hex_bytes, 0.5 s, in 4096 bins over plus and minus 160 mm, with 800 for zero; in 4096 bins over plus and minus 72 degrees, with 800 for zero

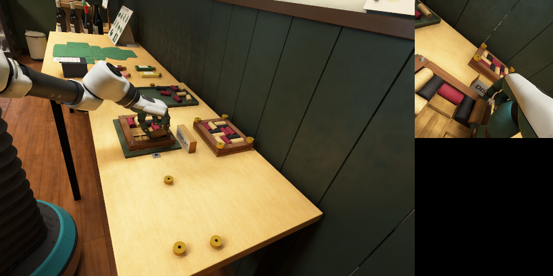R -103 378 608, 17 98 8, 87 -19 45, 27, tips 16 18 124, 16 75 125, 6 45 63, -10 43 56, -22 42 51. Base. Camera 430, 8 53 84, 99 -15 0

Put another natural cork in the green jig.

7F57F58458118157D9E14800800800800800800800800800800800800800800800800800800
